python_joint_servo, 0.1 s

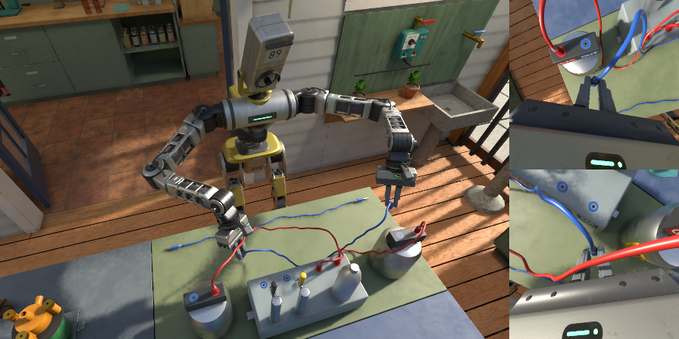R joints 78 47 -71 93 73 -79 1, 557 -212 163, 36 14 -92, 66 -74 14, 14. L joints 97 53 -81 84 84 -83 -3, 574 303 260, 40 -7 -92, -53 -83 -17, 14. Torso joints 414. Base. Camera 999 -290 1016, -67 19 -72, 28 96 -1
right.servo_j([1.358, 0.813, -1.245, 1.620, 1.279, -1.379, 0.017])
right.gripper.move(0.014)
left.servo_j([1.699, 0.917, -1.420, 1.457, 1.471, -1.444, -0.056])
left.gripper.move(0.014)
torso.move(0.414)
base.move(0.000, 0.000, 0.000)

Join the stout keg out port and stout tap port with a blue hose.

right.servo_j([1.311, 0.761, -1.197, 1.554, 1.239, -1.215, 0.118])
right.gripper.move(0.000)
left.servo_j([1.656, 0.901, -1.359, 1.380, 1.467, -1.297, 0.030])
left.gripper.move(0.000)
torso.move(0.416)
